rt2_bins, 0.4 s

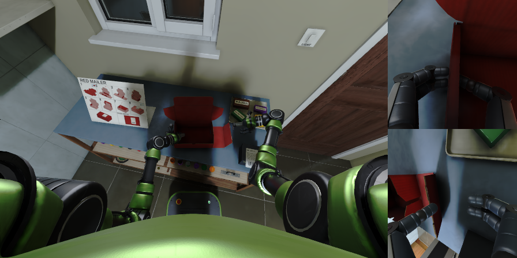R 543 -274 54, 9 46 -88, 3 -89 -46, 50, tips 0 -34 131, 12 33 132, -12 33 132. L 537 124 21, 68 -1 -73, 1 -100 2, 7, tips 0 11 128, 12 -13 130, -12 -13 130. Base. Camera 97 -1 833, 50 1 -86, 1 -100 0

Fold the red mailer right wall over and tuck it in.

0 127 136 116 134 131 133 154 128 128 128 128 128 128 128 128 128 128 128 128 128 128 128 245 128 128 128 128 128 128 128 128 128 128 128 128
